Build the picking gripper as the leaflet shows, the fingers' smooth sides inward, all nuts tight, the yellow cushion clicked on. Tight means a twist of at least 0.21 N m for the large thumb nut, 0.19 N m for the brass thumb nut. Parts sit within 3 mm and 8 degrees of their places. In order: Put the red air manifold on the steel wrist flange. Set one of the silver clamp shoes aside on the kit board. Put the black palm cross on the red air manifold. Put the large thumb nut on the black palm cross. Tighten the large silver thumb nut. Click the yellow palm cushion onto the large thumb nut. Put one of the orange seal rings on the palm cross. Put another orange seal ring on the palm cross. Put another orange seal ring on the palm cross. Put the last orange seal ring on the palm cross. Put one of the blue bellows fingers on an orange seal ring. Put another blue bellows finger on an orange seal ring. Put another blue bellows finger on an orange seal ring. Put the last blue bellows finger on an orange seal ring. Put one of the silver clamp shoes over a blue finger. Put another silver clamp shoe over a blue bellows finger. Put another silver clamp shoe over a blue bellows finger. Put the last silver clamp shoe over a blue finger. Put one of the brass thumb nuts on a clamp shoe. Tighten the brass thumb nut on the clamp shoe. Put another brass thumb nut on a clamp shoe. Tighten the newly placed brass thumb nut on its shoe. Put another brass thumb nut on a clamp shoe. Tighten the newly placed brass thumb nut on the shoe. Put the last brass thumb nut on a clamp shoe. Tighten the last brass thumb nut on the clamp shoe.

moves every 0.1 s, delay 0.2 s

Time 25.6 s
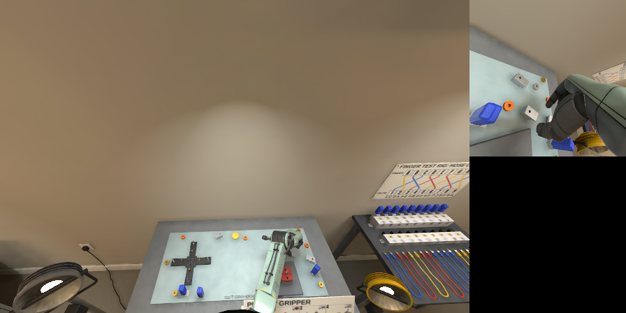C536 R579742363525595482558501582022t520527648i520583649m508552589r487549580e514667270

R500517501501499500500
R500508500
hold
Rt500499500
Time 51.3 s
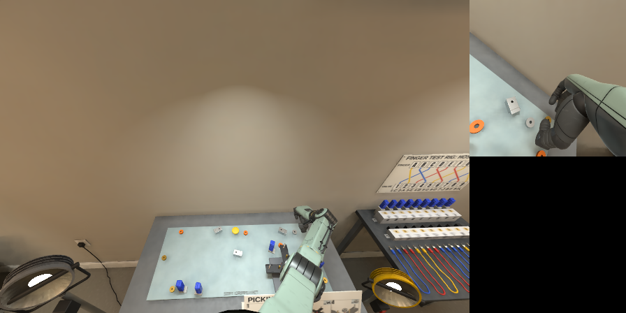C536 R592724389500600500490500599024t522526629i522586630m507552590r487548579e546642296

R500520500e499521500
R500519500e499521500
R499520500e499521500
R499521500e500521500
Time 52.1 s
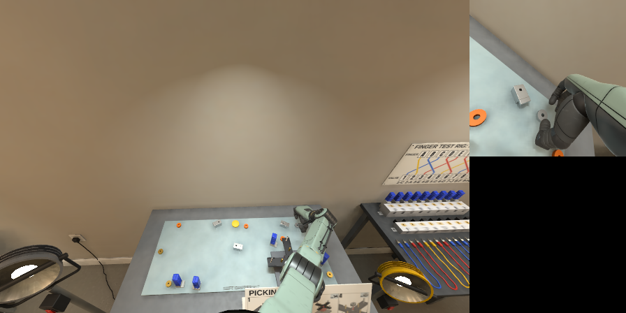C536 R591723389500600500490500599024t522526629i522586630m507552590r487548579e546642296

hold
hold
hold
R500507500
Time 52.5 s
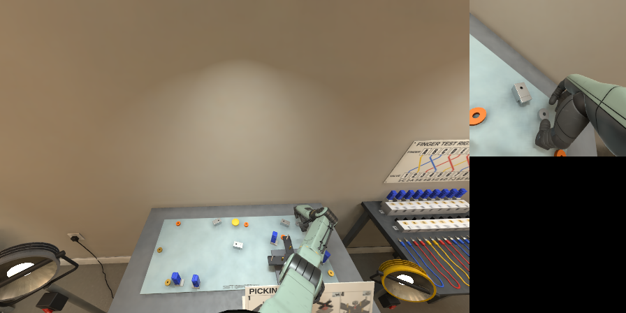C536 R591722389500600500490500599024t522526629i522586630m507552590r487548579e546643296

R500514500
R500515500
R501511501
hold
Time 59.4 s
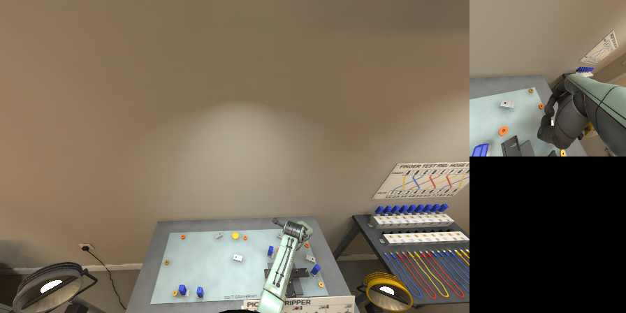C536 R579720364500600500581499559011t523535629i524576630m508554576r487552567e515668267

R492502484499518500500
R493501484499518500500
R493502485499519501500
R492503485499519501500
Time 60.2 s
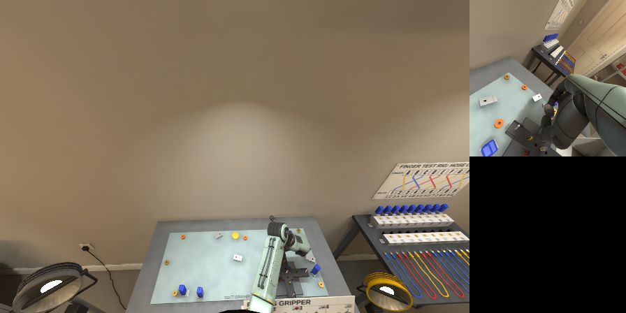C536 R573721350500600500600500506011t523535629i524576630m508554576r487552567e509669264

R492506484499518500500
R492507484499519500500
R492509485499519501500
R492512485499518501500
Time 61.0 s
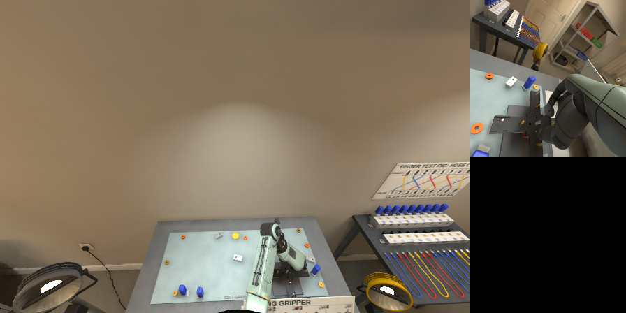C536 R566729336500600500588500452011t523535629i524576630m508554576r487552567e508669266

R499515499500501500500
R500506500
R500501500
hold
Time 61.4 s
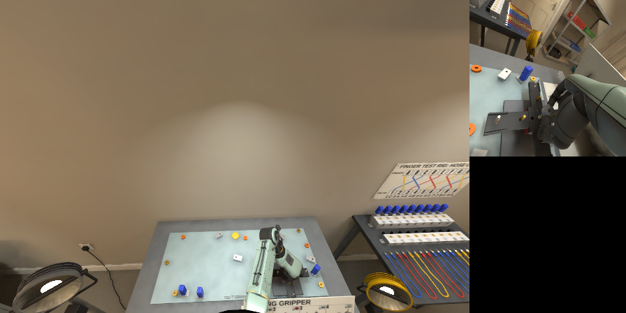C536 R565738334500600500583500444011t523535629i524576630m508554576r487552567e509669267

hold
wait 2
R499501500498500500500
R499502500
R499504500
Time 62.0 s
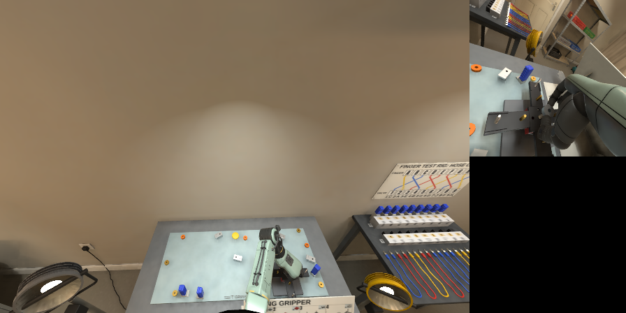C536 R565739334500600500583500444011t523535629i524576630m508554576r487552567e509669267

R500505500
R500505500
R500505500
R500505500
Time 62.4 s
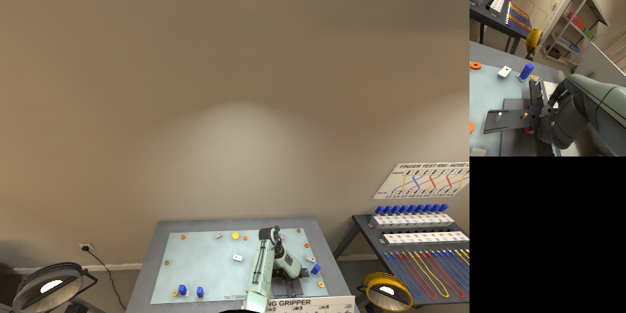C536 R564740334500600498583499444011t523535629i524576630m508554576r487552567e509668268

R500505500
R500505500
R500505500
R500504500
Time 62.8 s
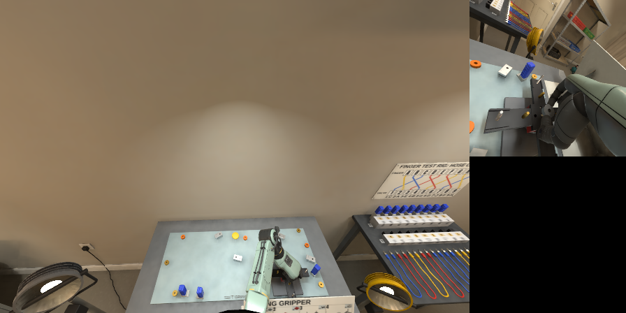C536 R564743334500600498583499444011t523535629i524576630m508554576r487552567e509668269

R500504500
R500505500
R500504500
hold
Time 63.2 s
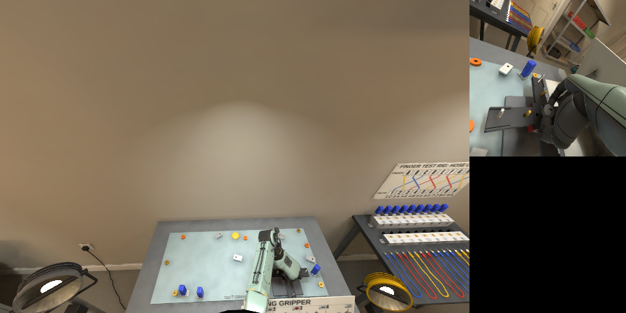C536 R564745334500600498583499444011t523535629i524576630m508554576r487552567e509668269

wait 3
R500500500t501502499i500497499
Rt501500500i500499500
Rt500499500i500501500
hold
Rt500499500i500501500
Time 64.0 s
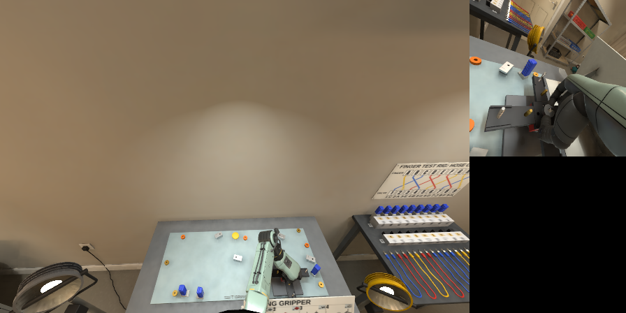C536 R564746334500600498583499444013t523534629i524577631m508554576r487552567e509668269

Rt500498500
Rt500494500i500505500m500500501r500500501
Rt500493500i499507499m500499506r500498505
Rt500497500m500500507r500499506
Ri499502500m500500507r500499506
R500500500499502500500t500502500m500500506r500499506
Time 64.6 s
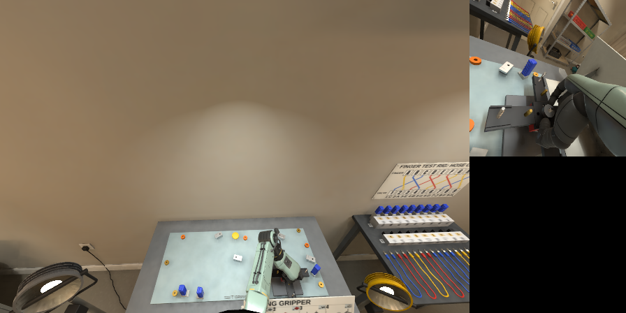C536 R564746333500600498583499444022t522527629i523583630m508554580r487551570e509668269

R500500500498504501500m500499505r500499505
R500499501498506502500m500499504r500498504
R500500500497510503500r500499503
R501500501496512504500
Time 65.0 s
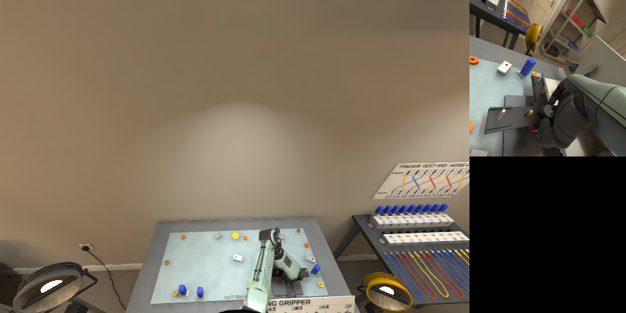C536 R564746334499600496580499441021t522529629i523584630m508553587r487549578e510667271

R501500501496512505500
R501499500497510504500
R500499500497507503500
R500500500498504502500
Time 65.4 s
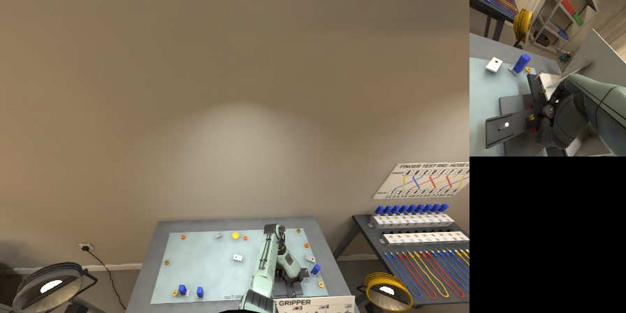C536 R564746334492599492569500428020t522529629i523584630m508553589r487548580e514664280

hold
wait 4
Rt500503500i501496500
Rt500505500i501495500
Ri501495500
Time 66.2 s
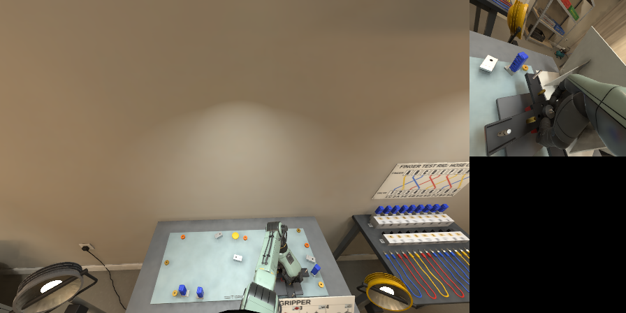C536 R564746334489599491565500424020t522529629i523584630m508553589r487548580e517661284

Ri500495500
Rt500497499i500495500
Ri500495500
Rt500501499i500499499r500500499
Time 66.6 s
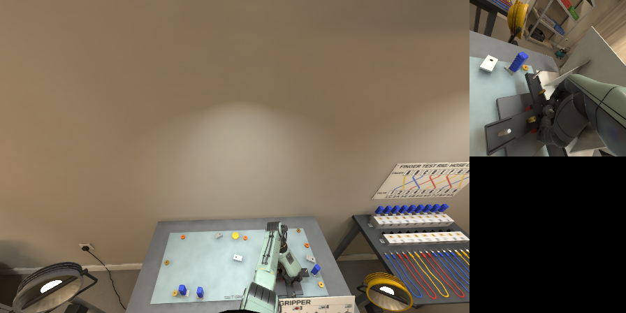C536 R564746334489599491565500424013t522533629i524578631m508553589r487548580e517661284

Ri500499499m500500497r500500497
Rt500503500i500499499m500500496r500500496
Ri500498499r500500496
Rm500500497
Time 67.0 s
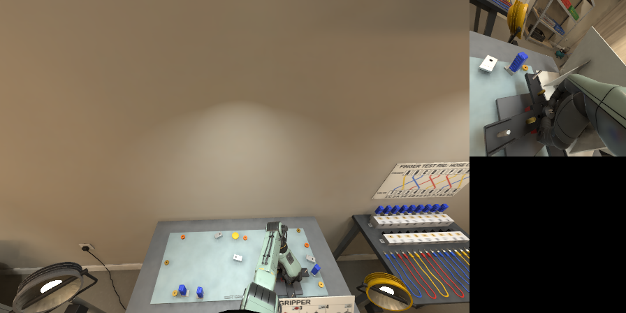C536 R564746334489599491565500424013t522532628i523576630m508553588r487548579e516661284

Rm500500497r500501498
hold
hold
hold
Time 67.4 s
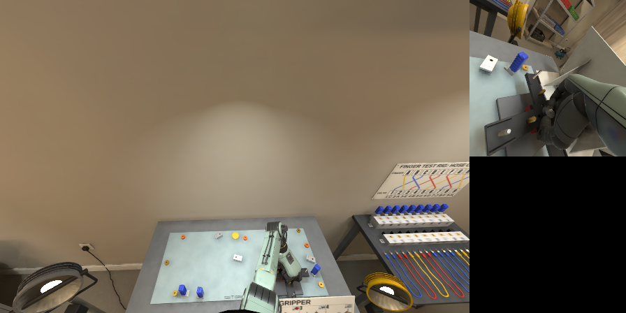C536 R564746334489599491565500424013t522533629i523576630m508553583r487549574e517661284

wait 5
Rt500501499i500500499m500500502r500500501
Rt500498500i500504500m500500503r500500503
Rt499497500i502504500m500500504r500500504
Rt494498500i507502500
Rt488501500i512498500m500501503r500500503
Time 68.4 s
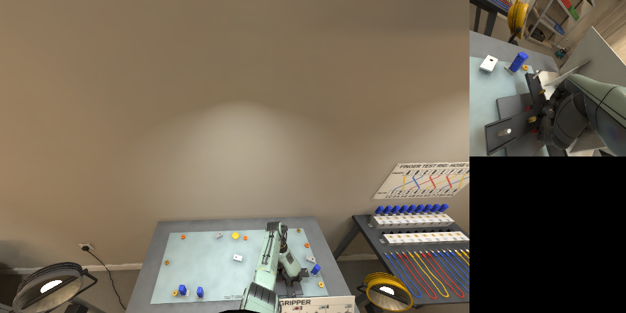C536 R564746334489599491565500424015t522532628i523579630m508553585r487549576e517661284

Rt485504500i513495500
Rt489505500i508494500m500500502r500500502
Rt496506500i502494500m500500502
Rt502506499i498494499r500500501
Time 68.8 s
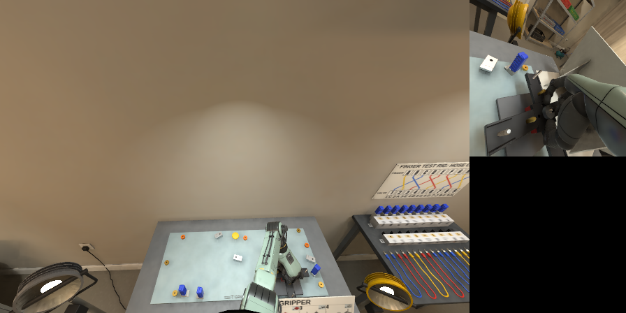C536 R564746334489599491565500424013t508533629i538577630m508554588r487549579e517661284

Rt504507499i496494499r500500501
Rt505504500m500500501r500500501
Ri497497499r500500501
Rt506501499i497498498
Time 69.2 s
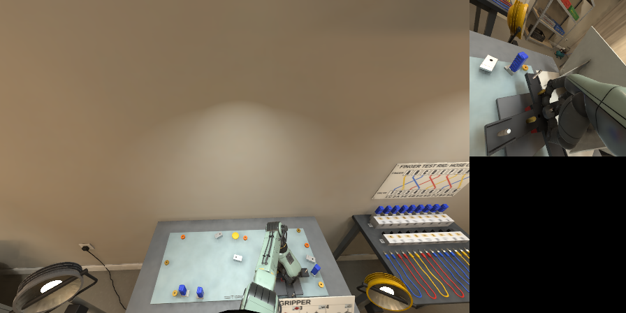C536 R564746334489599491565500424005t507538629i537571630m508553590r487549581e517661284

Rt507501498i495499498
R500500500t508501498i494499498
Rt509500499i493499499
Rt508500499i493498498m500500501r500500501
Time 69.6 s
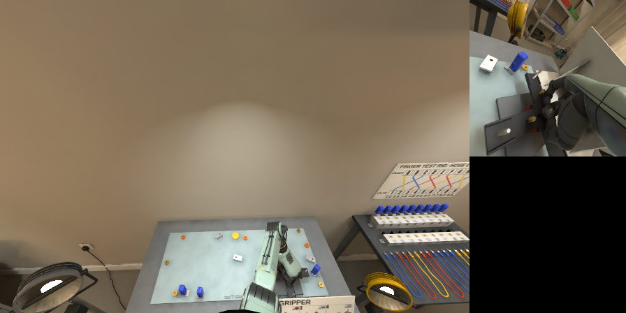C536 R564746334489599491565500424007t511537629i534574631m508553591r487549581e517661284

Rt508501499i494497498
Rt506501499i496496498
Rt503497500i498500499
Rt502495499i500503499
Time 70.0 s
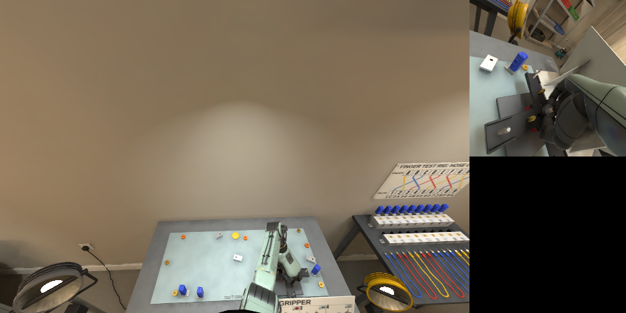C536 R564746334489599491566500424010t520536629i525577631m508553591r487549582e517662283

Rt501495500i501504499
Rt496498500i504503500
Rt490501500i510500500
Rt485503500i513496500
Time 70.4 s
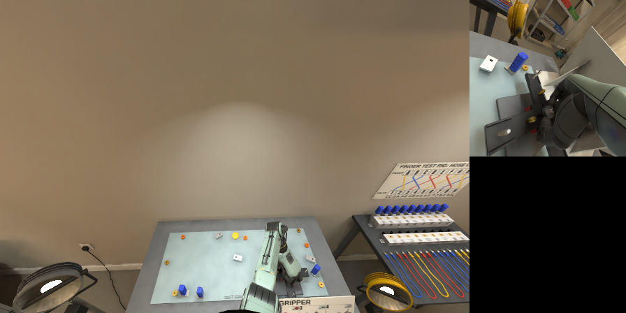C536 R564746334489599491565500424017t522530629i524580630m508553591r487549582e516661283

Rt487504500i511494500
Rt494505500i505494500
Rt500506499i499494499
Rt504507499i496493499
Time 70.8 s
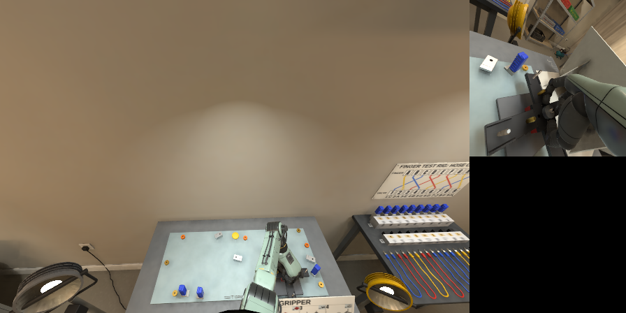C536 R564746334489599491565500424012t506534629i539576631m508553591r487549582e517661284

Rt505505500
hold
Rt505502500i497498499
Rt506501499i495499499
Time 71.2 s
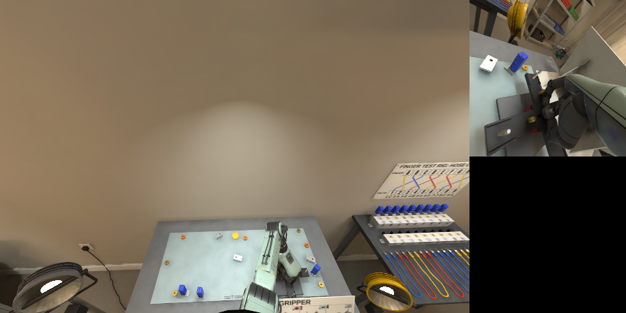C536 R564746334489599491565500424004t508539629i537571631m508553591r487549582e517661284

Rt507500498i494500498
Rt508500498i493499498
Rt509500499i494499498
Rt508500499i494497498
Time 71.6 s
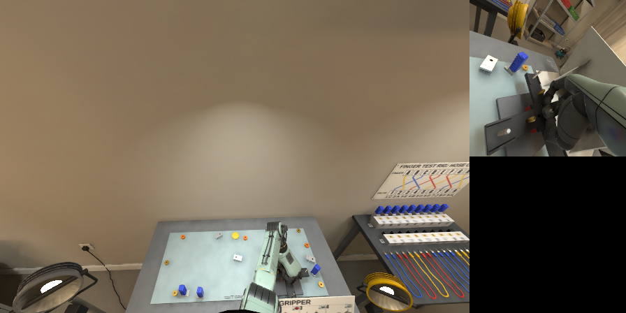C536 R564746334489599491565500424008t513537629i532574631m508553591r487549582e517662283

Rt507501499i495497498
Rt504497500i497500499
Rt502496500i499502500
Rt501495500i500504500
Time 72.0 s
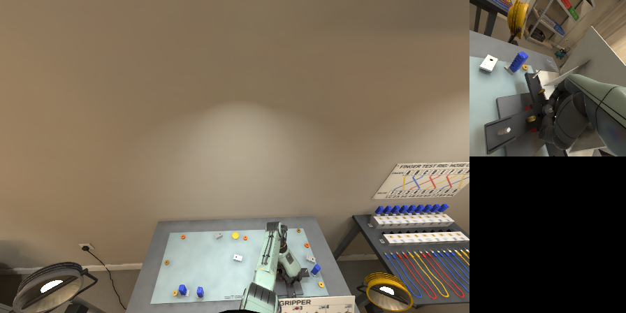C536 R564746334489599491566500424010t521535629i524577631m508553591r487549582e517662283

Rt498497500i502504500
Rt493499500i508501500
Rt487502500i513497500
Rt486505500i513494500
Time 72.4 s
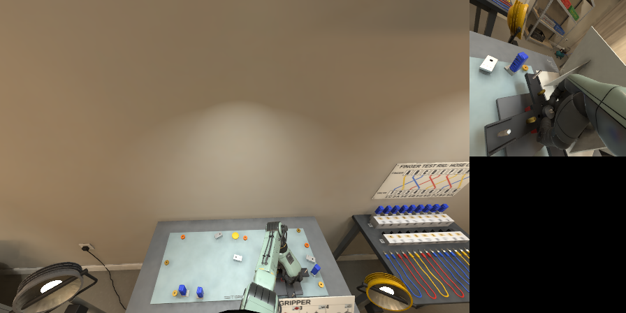C536 R564746334489599491565500424018t521530629i525581631m508553591r487549582e516661284

Rt491505500i507494500
Rt497506500i501494499
Rt503506499i498494498
Rt504506499i496494498
